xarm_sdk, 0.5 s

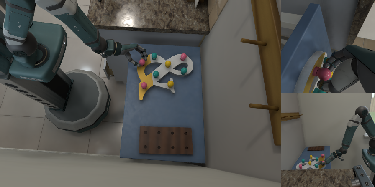R 564 86 54, 70 -41 -58, 50 86 0, 32, tips 15 24 124, 24 71 125, 6 71 125. Base. Camera 633 -366 895, -5 31 -95, 99 16 0
arm.set_servo_cartesian([564.3, 86.4, 53.6, -179.7, 54.4, 150.0])
arm.set_gripper_position(280)
arm.move_thumb(14.9, 24.3, 124.0)
arm.move_index(24.3, 71.0, 124.9)
arm.move_middle(6.4, 70.8, 125.0)
base.move(0.0, 0.0, 0.0)

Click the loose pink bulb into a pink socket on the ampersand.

arm.set_servo_cartesian([563.0, 88.5, 65.0, -182.5, 49.7, 145.3])
arm.set_gripper_position(322)
arm.move_thumb(14.9, 21.3, 124.0)
arm.move_index(24.3, 72.8, 125.0)
arm.move_middle(6.4, 72.8, 125.0)
